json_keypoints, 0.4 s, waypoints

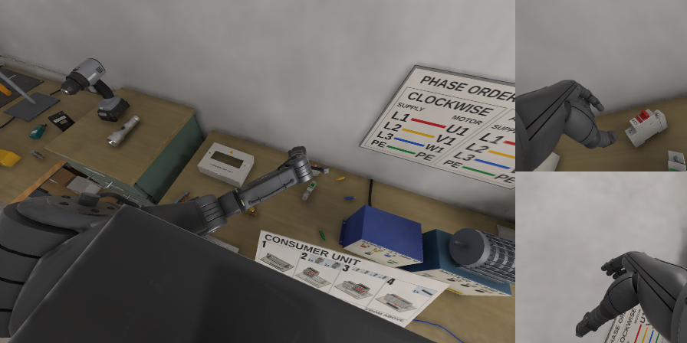R 448 -382 1493, 85 52 7, 53 -84 -15, 81, tips 13 -10 103, 18 89 104, 3 89 105, -11 90 102, -24 88 86. L 580 24 905, 28 -15 -95, -90 -38 -21, 23, tips 13 -15 104, 13 -64 105, 5 -36 63, -8 -33 55, -18 -32 50. Base. Head 22 58. Camera 117 24 1516, 49 20 -85, 38 -93 0
{"right": {"points": [346.2, -444.6, 1483.6, 421.7, -339.9, 1500.0, 474.7, -424.1, 1485.1], "thumb": [12.5, -10.3, 103.3], "index": [17.8, 89.0, 104.3], "middle": [3.3, 89.5, 105.3], "ring": [-10.5, 89.9, 102.2], "little": [-23.6, 87.9, 85.8]}, "left": {"points": [546.5, 42.0, 1019.1, 560.7, 16.0, 900.9, 599.6, 32.4, 909.8], "thumb": [12.7, -14.5, 104.4], "index": [12.9, -64.3, 105.0], "middle": [5.5, -36.3, 62.9], "ring": [-8.0, -33.5, 55.1], "little": [-17.9, -32.5, 49.7]}, "base": [0.0, 0.0, 0.000], "head": [0.386, 1.011]}

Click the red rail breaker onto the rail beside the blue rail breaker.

{"right": {"points": [346.6, -445.0, 1483.2, 421.9, -340.3, 1499.8, 475.0, -424.4, 1485.0]}, "left": {"points": [604.4, 0.4, 998.3, 596.0, -31.7, 881.0, 634.8, -13.2, 881.1], "thumb": [12.8, -14.4, 104.4], "index": [13.2, -63.6, 105.2], "middle": [5.5, -36.3, 63.0], "ring": [-8.1, -34.1, 54.5], "little": [-17.8, -32.5, 49.6]}, "base": [-0.1, -0.1, 0.000], "head": [0.383, 1.011]}
